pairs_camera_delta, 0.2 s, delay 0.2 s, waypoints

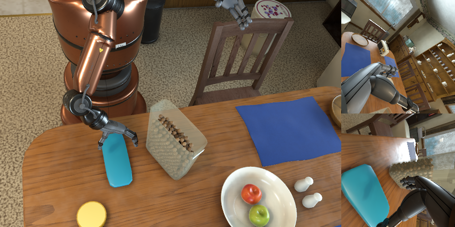R -178 106 995, -3 85 52, 95 -15 29, 81, tips 12 -18 99, 17 97 99, 3 98 101, -11 98 97. L 159 -256 752, 0 81 -58, -85 -30 -42, 81, tips 13 10 103, 18 -89 104, 3 -89 105, -11 -90 102. Camera 1747, 16 -54 -82

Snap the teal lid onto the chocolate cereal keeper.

R: position x=-3 y=+4 z=+6 rotation rx=+0.2 ry=+0.9 rz=-0.1 thumb thumb_x=+0 thumb_y=+0 thumb_z=+0 index index_x=+0 index_y=+1 index_z=+0 middle middle_x=+0 middle_y=-1 middle_z=+0 ring ring_x=+0 ring_y=+1 ring_z=+0 | L: position x=+0 y=+0 z=+0
